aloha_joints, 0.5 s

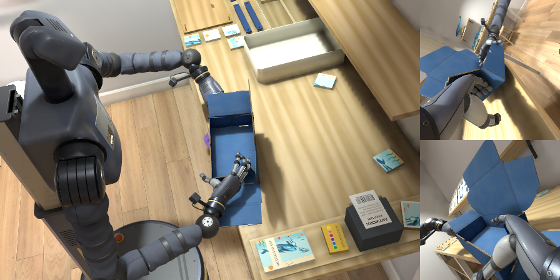R joints -9 15 -19 98 113 -37 -33, 415 3 847, -3 98 -17, 94 8 32, 96, tips 17 -23 117, 21 112 120, 5 115 120, -5 131 104, -28 110 98. L joints 5 49 -13 107 92 -60 -86, 466 231 849, 41 -21 -89, 2 98 -22, 57, tips 15 -12 124, 21 -84 126, 4 -83 126, -13 -82 122, -27 -84 109. Torso joints 701. Base. Camera 351 -924 2030, 3 66 -75, 97 -19 -13
[0.089, 0.858, -0.227, 1.860, 1.609, -1.050, -1.495, 0.59, 0.015, -0.012, 0.124, 0.021, -0.084, 0.126, 0.004, -0.083, 0.126, -0.013, -0.082, 0.122, -0.027, -0.084, 0.109, -0.156, 0.259, -0.335, 1.715, 1.966, -0.645, -0.584, 1.00, 0.017, -0.023, 0.117, 0.021, 0.112, 0.120, 0.005, 0.115, 0.120, -0.005, 0.131, 0.104, -0.028, 0.110, 0.098, 0.701, 0.000, 0.000, 0.000]

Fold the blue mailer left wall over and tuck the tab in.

[-0.174, 0.881, -0.089, 1.887, 1.740, -0.982, -1.677, 0.70, 0.015, -0.012, 0.124, 0.025, -0.092, 0.125, 0.006, -0.095, 0.125, -0.013, -0.082, 0.122, -0.027, -0.084, 0.110, -0.141, 0.207, -0.365, 1.676, 1.953, -0.625, -0.591, 1.00, 0.014, -0.025, 0.115, 0.021, 0.118, 0.117, 0.004, 0.119, 0.118, -0.013, 0.112, 0.118, -0.028, 0.115, 0.093, 0.701, 0.000, 0.000, 0.000]
